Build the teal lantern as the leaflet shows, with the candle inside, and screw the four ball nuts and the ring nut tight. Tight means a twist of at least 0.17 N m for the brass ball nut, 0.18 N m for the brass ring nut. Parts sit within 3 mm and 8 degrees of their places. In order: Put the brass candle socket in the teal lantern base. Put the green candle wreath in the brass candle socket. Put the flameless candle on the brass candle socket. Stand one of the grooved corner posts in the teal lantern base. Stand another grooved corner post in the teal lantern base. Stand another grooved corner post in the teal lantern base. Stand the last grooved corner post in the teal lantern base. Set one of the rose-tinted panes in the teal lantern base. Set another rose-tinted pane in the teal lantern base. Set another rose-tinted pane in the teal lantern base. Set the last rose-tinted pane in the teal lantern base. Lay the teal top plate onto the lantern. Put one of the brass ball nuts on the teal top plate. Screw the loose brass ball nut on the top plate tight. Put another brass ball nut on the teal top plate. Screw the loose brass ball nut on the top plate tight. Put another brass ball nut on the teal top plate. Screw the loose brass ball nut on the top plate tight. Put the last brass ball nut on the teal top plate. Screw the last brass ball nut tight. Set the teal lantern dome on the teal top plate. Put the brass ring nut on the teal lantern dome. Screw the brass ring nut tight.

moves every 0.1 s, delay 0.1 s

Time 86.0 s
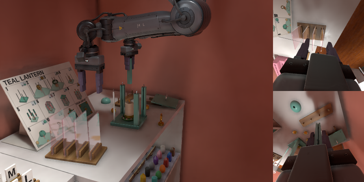C517 R489581617500600501571499570023e566518570 L458571481500600500595500468056e538504445

R488483446499522500500
R489483446499522500500
R489483446499522500500
R489483446500522500500
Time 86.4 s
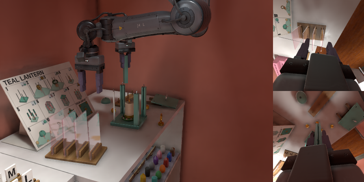C517 R484573593500600501591500541023e572518568 L458571481500600500595500468056e538504445

R488482446500523500500
R489482446499523500500
R489484446499522500500
R488487446500522500500
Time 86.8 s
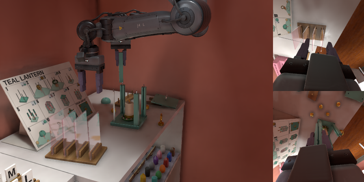C517 R480565568500600500600500507023e570518572 L458571481500600500595500468056e538504445

R489490448499521499500
R490493453499519500500
R493496465500514500500
R496498479500509500500
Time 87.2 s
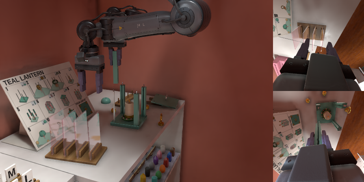C517 R476560545500600500597500475023e559517573 L458571481500600500595500468056e538504445

R497499490
hold
hold
hold
